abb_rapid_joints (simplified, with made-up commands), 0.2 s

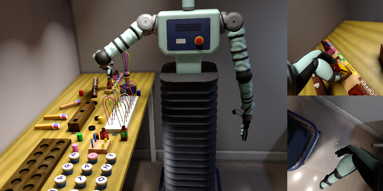R joints -11 13 0 45 34 -51 17, 55 -335 555, -67 24 -70, 64 -27 -71, 81, tips 13 -10 103, 18 89 104, 3 90 105. L joints -32 52 21 97 93 -62 -6, 237 543 889, -10 -11 -99, -99 3 10, 24, tips 13 -20 104, 18 -57 105, 4 -57 105. Torso joints 370. Base. Camera -1773 -22 1588, 91 15 -37, 14 -99 -6
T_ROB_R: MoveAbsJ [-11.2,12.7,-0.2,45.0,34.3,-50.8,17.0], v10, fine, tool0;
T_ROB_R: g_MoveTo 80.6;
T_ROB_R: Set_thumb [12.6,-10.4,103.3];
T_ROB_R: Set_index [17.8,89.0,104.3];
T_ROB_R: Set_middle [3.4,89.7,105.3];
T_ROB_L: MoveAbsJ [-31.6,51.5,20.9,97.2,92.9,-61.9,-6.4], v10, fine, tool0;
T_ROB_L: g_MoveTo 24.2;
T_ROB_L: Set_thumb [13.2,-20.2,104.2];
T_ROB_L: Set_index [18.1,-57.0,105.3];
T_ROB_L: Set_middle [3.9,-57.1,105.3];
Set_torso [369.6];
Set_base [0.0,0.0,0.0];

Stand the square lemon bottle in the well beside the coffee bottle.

T_ROB_R: MoveAbsJ [-11.1,12.7,-0.2,45.1,34.3,-50.9,17.1], v10, fine, tool0;
T_ROB_R: Set_thumb [12.6,-10.3,103.3];
T_ROB_R: Set_middle [3.4,89.6,105.3];
T_ROB_L: MoveAbsJ [-33.8,46.5,22.0,101.2,84.7,-56.2,-9.3], v100, fine, tool0;
T_ROB_L: g_MoveTo 9.7;
T_ROB_L: Set_thumb [14.0,-37.4,99.2];
T_ROB_L: Set_index [17.5,-46.0,102.2];
T_ROB_L: Set_middle [4.1,-51.3,102.9];
